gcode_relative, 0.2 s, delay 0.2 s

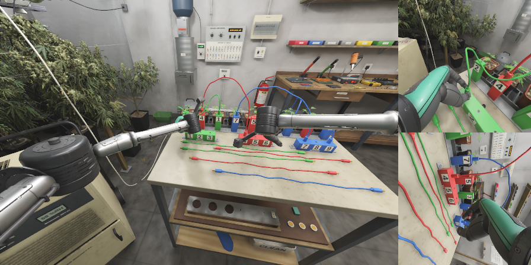R 547 -301 128, -1 -71 -71, 100 -1 0, 12, tips 15 28 125, 16 66 125, 6 44 74, -10 40 66, -22 39 60. L 725 47 78, 61 -31 -73, -49 -87 -3, 2, tips 15 -35 124, 16 -58 126, 7 -46 63, -10 -43 56, -22 -42 51. Base. Head 0 28. Camera 148 0 451, 81 0 -58, 0 -100 0

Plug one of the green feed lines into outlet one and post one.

T1 G91 G1 X0.0 Y0.0 Z0.0 A0.0 B0.0 C0.0 S11.7
T2 G91 G1 X-0.1 Y0.1 Z-0.7 A0.0 B0.0 C0.0 S0.0
T2 M100 (thumb) 0.4 -4.1 -1.3
T2 M100 (index) 1.3 4.3 -1.9
